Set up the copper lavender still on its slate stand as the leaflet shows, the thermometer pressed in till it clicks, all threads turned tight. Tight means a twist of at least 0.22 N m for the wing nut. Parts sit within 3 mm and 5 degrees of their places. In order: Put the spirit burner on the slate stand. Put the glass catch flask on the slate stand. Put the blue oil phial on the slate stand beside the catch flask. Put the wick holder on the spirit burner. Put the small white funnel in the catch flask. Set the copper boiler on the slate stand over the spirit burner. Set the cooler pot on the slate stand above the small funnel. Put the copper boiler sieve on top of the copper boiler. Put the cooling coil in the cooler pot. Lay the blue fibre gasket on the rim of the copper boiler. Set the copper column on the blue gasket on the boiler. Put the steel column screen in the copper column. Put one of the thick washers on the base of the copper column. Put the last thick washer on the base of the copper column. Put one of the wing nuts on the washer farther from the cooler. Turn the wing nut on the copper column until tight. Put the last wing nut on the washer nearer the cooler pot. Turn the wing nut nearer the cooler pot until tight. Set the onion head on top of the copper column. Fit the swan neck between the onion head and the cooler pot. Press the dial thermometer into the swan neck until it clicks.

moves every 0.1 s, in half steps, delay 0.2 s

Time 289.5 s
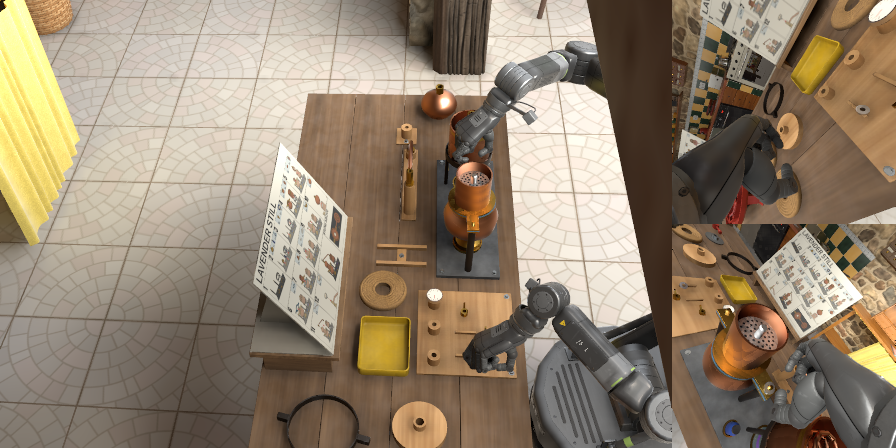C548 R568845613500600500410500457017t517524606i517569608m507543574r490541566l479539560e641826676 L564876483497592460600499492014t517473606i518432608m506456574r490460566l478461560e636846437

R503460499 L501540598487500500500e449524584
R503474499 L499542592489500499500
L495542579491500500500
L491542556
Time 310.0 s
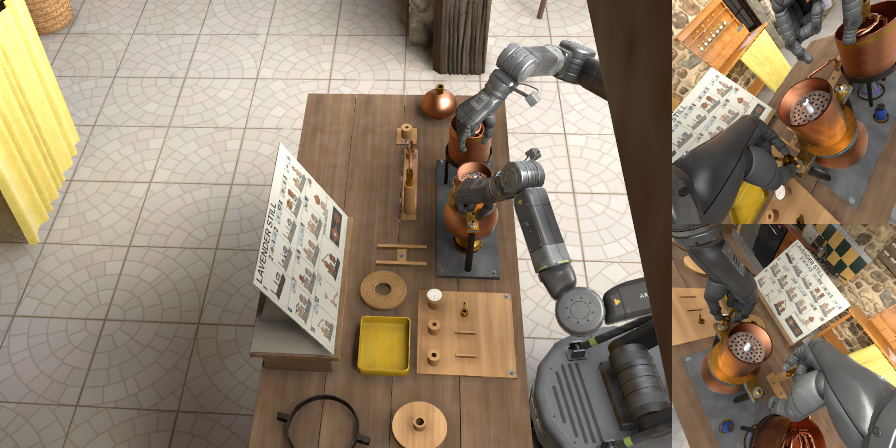C548 R568836613500600500410500457027t515518625i515576625m507543575r490540566l479539560e636824674 L563851571497600502582503443006t515469624i516442625m507454563r490457556l478458551e607834485

hold
hold
L502500496
hold
L503504495
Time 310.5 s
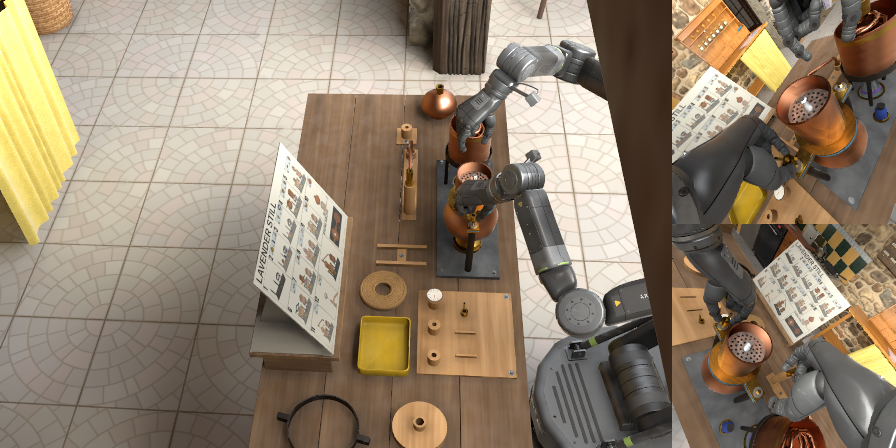C548 R568836613500600500410500457027t515518625i515576625m507543575r490540566l479539560e637824674 L564852571497600502582503443006t515469624i516442625m507454563r490457556l478458551e607834485

L502506496
L502508496
L502506496
L504508497
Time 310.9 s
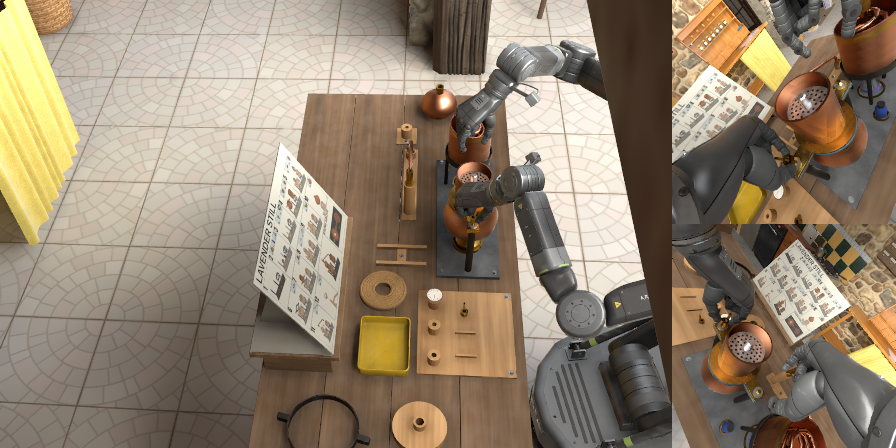C548 R568836613500600500410500457027t515518625i515576625m507543575r490540566l479539560e637824674 L563853570497600502582503443006t515469624i516442625m507454563r490457556l478458551e608835485

L503508499
L501506498
L501504498
L501506498
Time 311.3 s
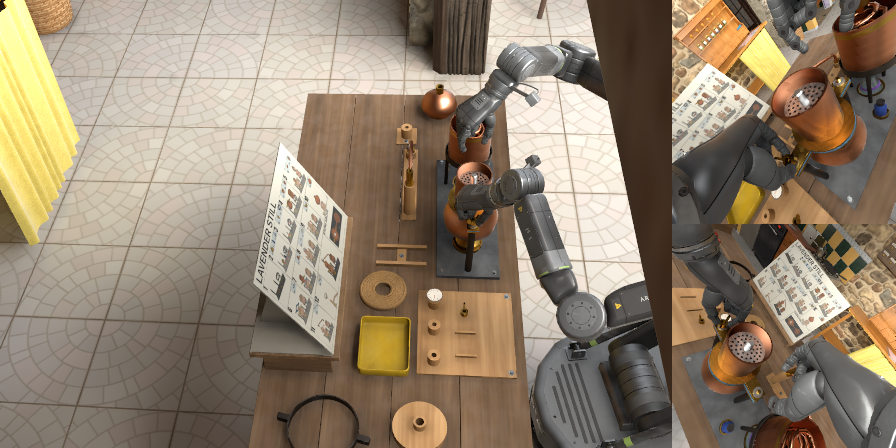C548 R568836613500600500410500457027t515518625i515576625m507543575r490540566l479539560e637824674 L564855570497600502582504443006t515469624i516442625m507454563r490457556l478458551e608836485

hold
hold
L501498498
hold
hold
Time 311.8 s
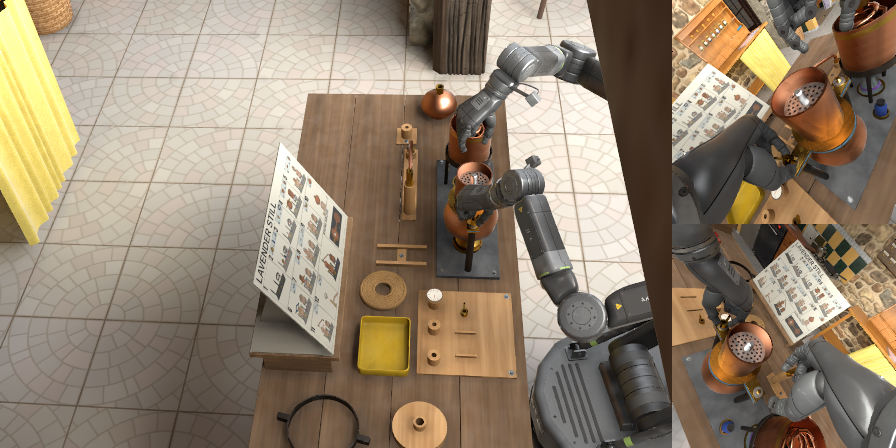C548 R568836613500600500410500457027t515518625i515576625m507543575r490540566l479539560e637824674 L564855570497600502582504443006t515469624i516442625m507455563r490457556l478458551e608836485

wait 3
Lt500492498i501507498
Lt500499500i500500501
Lt500501500i500499500
L502500496t500502500i500499500
L504500497501500503500t500502500i500498499
L505498496t500503500i499497500
L507496495503500504500t500507500i499489500m500502503r500500503l500502503
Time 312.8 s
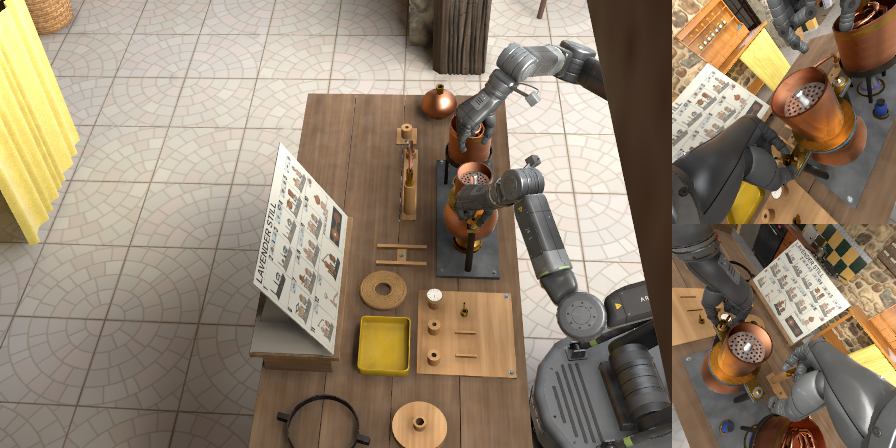C548 R568836613500600500410500457027t515518625i515576625m507543575r490540566l479539560e637824674 L564855570497600502582504443009t515472625i516440626m507455563r490457556l478458551e608837484

L507496495503500504500t500512500i499485500m500501504r500501504
L509498496503500504500t500516500i500482500m499501507r500502507l501502506
L507498495503500504500t500517500i500482500m499500506
L508498493503500504500t500515500i500485500m500500506r500500504
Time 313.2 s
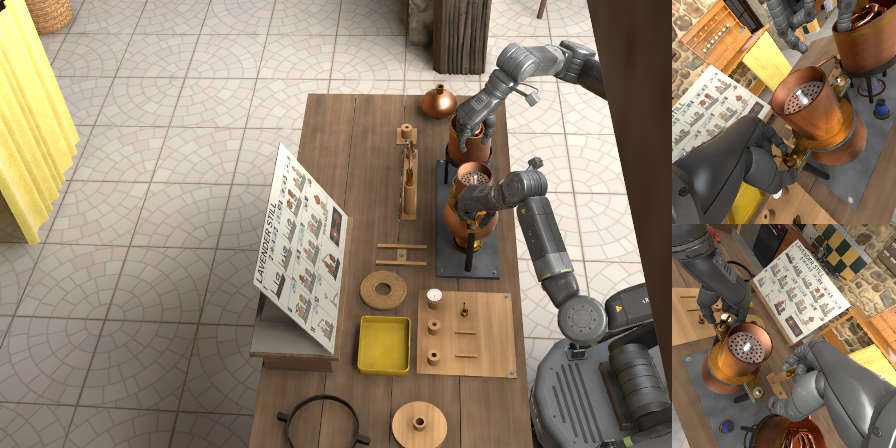C548 R568836613500600500410500457027t515518625i515576625m507543575r490540566l479539560e637824674 L564855569495600504582507443023t515480625i515428626m507456566r490458559l478460553e609838483

L508498493503500504500t500508500m500500504r500500502l500500502
L510498494504500505500m500500503r500500502l500500502
L510498494503500506500
L508498493502500505500r500500502
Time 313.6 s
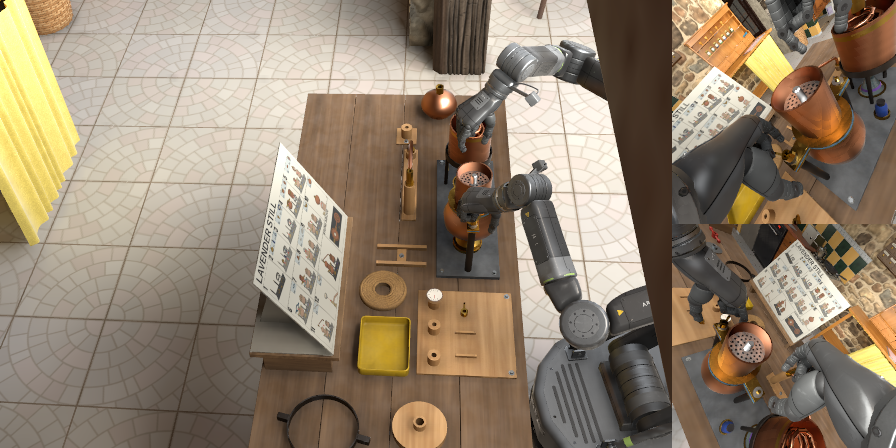C548 R568836613500600500410500457027t515518625i515576625m507543575r490540566l479539560e637824674 L566855569492600506582510443048t515497625i515410626m506456573r490459564l478460557e610839481

L508498493503500504500l500500501
L507498495503500504500
L507498495504500505500
L507498495
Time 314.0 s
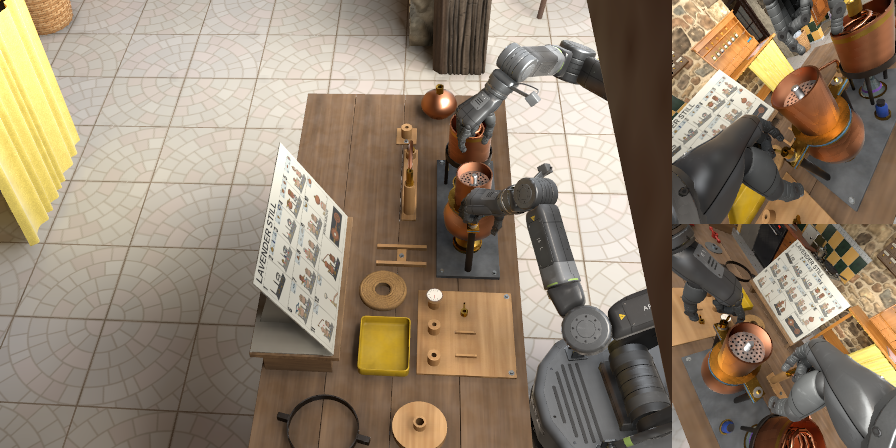C548 R568836613500600500410500457027t515518625i515576625m507543575r490540566l479539560e637824674 L567855568488599508581514444048t515497625i515410626m506456574r490459566l478461559e611841478

L507498495503500504500
hold
L505498496
L504498497
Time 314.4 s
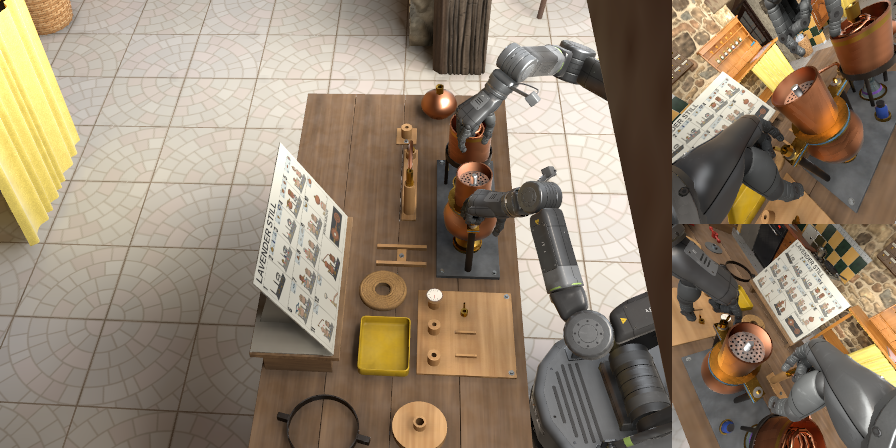C548 R568836613500600500410500457027t515518625i515576625m507543575r490540566l479539560e637824674 L568855567486599510581517444048t515497625i515410626m506456574r490459566l478461559e611842477

hold
hold
L504498500
L508498502
L514498503
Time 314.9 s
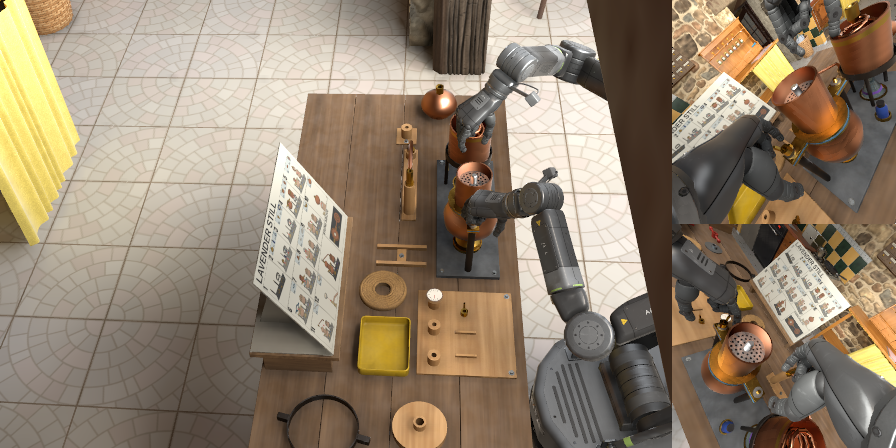C548 R568836613500600500410500457027t515518625i515576625m507543575r490540566l479539560e637824674 L568855567486599510581517444048t515497625i515410626m506456574r490459566l478461559e612842477

L518498505
L525498504
L531498501
L534498491
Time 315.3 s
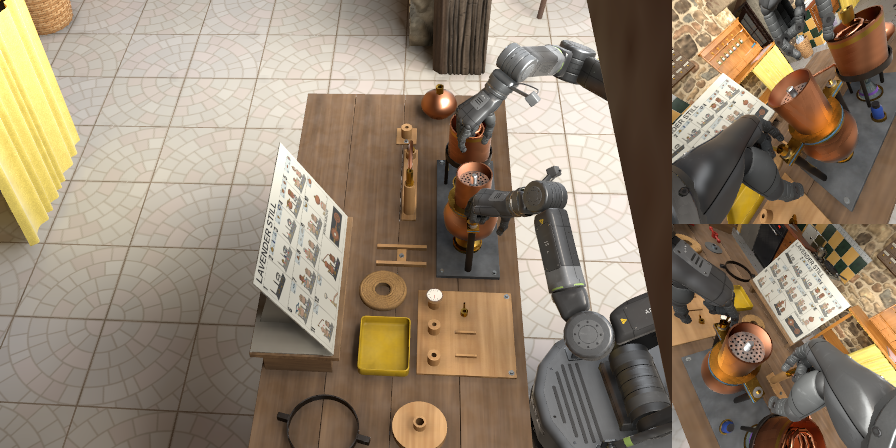C548 R568836613500600500410500457027t515518625i515576625m507543575r490540566l479539560e637824674 L571855568486599510581517444048t515497625i515410626m506456574r490459566l478461559e612843478

L534498479
L526498468
L512498461
L494498461i500504500
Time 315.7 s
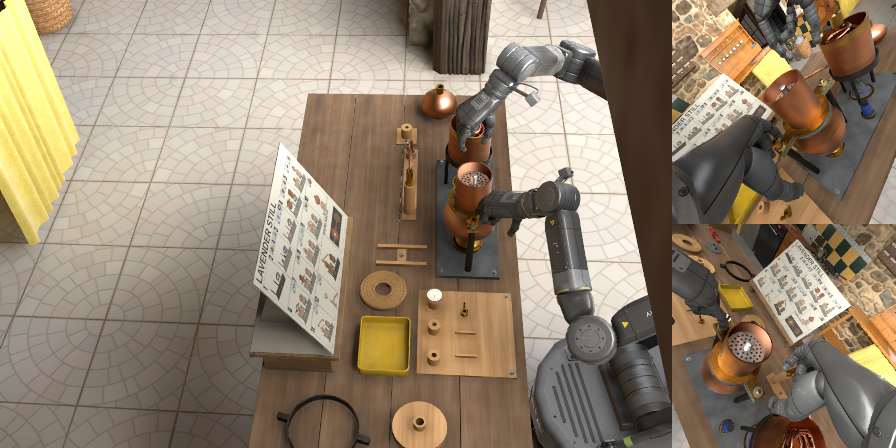C548 R568836613500600500410500457027t515518625i515576625m507543575r490540566l479539560e637824674 L577855565486598510581517444050t515497625i515406625m506456574r490459566l478461559e613844474

L478498464i499505500
L466500475
L457500491i498502500
L462498512i498499500
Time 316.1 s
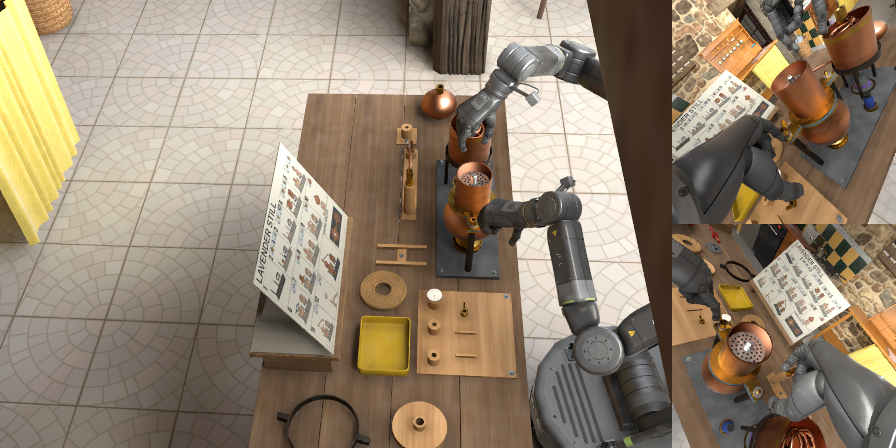C548 R568835613500600500410500457027t515518625i515576625m507543575r490540566l479539560e637824674 L574856559486599510581517444047t515497625i516412625m506456574r490459566l478461559e615844469

L472498528i499497500
L488498536
L505498539i500494499e488492532
L521498534
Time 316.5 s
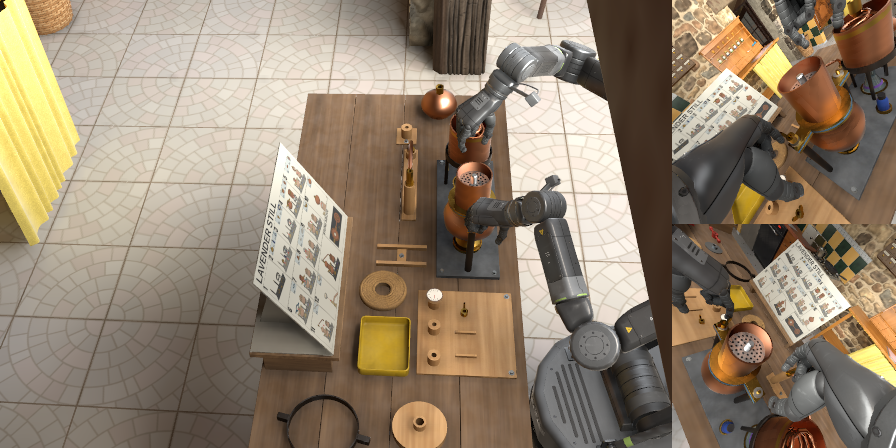C548 R568836613500600500410500457027t515518625i515576625m507543575r490540566l479539560e637824674 L568856563486599509581517444046t515497625i514414626m506456574r490459566l478461559e613843474

L534498522i501495499
L544498507i502497500
L545498492
L534498475
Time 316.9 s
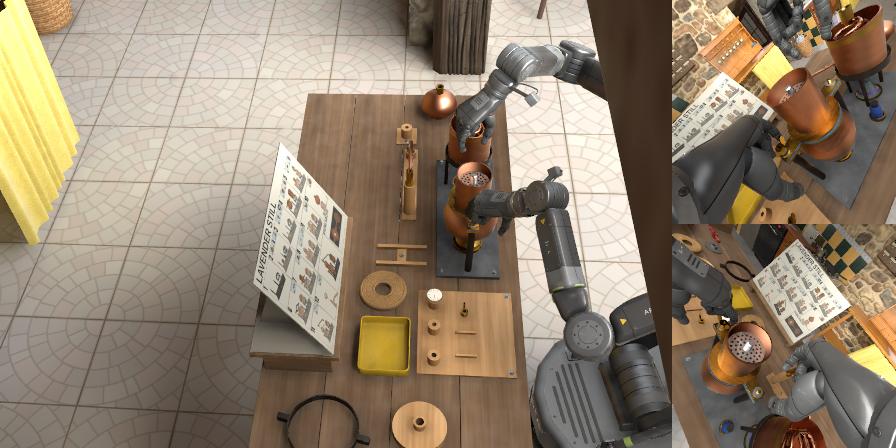C548 R568836613500600500410500457027t515518625i515576625m507543575r490540566l479539560e637824674 L573856568486599510581517444050t515497625i514406624m506456574r490459566l478461559e612843477

L521498464i501504501
L504498457i501506501
L488498458i499507501
L472498467i498507501
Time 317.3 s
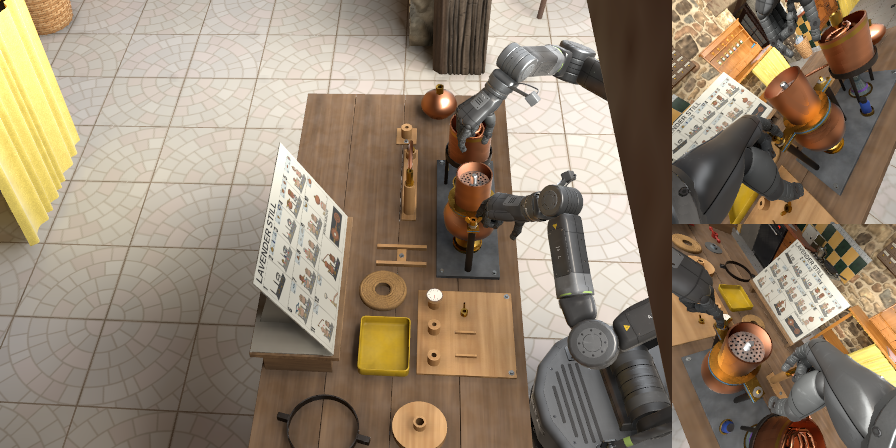C548 R568836613500600500410500457027t515518625i515576625m507543575r490540566l479539560e637824674 L578856563486598510581517444051t515497625i517405625m506456574r490459566l478461559e614845472

L461500480
L459498501i498502500
L464498517i498499500
L479498532i498496499
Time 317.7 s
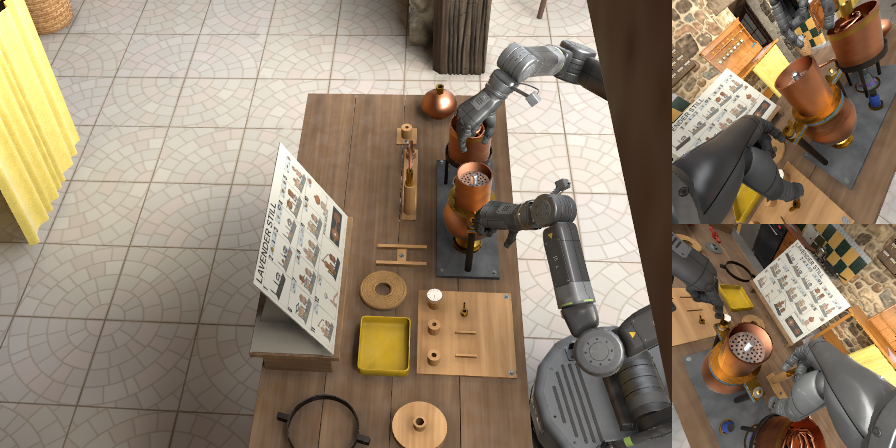C548 R568836613500600500410500457027t515518625i515576625m507543575r490540566l479539560e636824674 L571856559486599510581517444046t515497625i516415626m506456574r490459566l478461559e614844469

L494500537i499494499
L512498538i500493499
L526498532i501493499
L539498516
